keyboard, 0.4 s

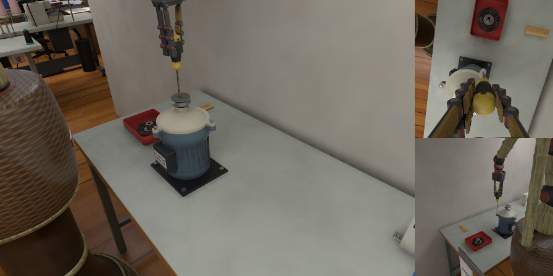R -108 243 854, -1 100 0, 61 0 79, 31. Base. Camera 623, -3 55 83, 100 5 0

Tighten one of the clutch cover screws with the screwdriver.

> d1 f14 s2 e8 x31
